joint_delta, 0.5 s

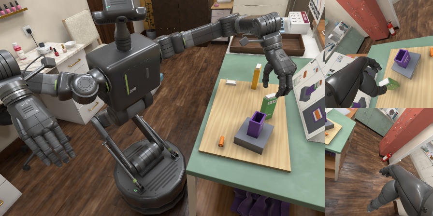R joints 59 129 -19 122 122 -69 14, 305 -412 1093, 0 0 -100, 100 0 0, 96, tips 15 -12 123, 21 106 124, 4 106 125, -13 107 122, -28 104 102. L joints 115 52 -86 92 90 -70 18, 585 238 1008, 0 -1 -100, -91 40 -1, 49, tips 15 -15 125, 24 -79 126, 7 -78 125, -10 -41 62, -22 -40 57. Torso joints 183. Base. Camera 767 -435 1466, -59 49 -64, 70 70 -11

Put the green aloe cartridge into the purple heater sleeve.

R500500501500500500500500 L482519504500511512455499t500498500i500501500m499501500r500500503l501500502 B500500500
